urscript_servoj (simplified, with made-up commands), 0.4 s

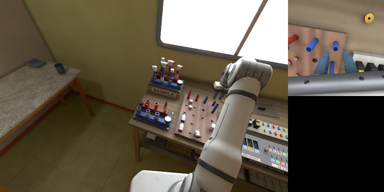R joints 26 55 68 0 57 -23, 667 -301 81, -1 0 -100, -6 -100 0, 29. Torso joints 574. Base. Camera 4 156 743, 69 5 -72, 8 -100 0
servoj([0.4595, 0.9634, 1.1939, -0.0031, 0.9913, -0.3985])
rq_move(188)
set_torso([0.574])
set_base([0.000, 0.000, 0.0000])

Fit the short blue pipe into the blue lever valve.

servoj([0.4578, 1.0143, 1.1983, -0.0033, 0.9360, -0.3965])
set_base([0.000, 0.000, -0.0004])
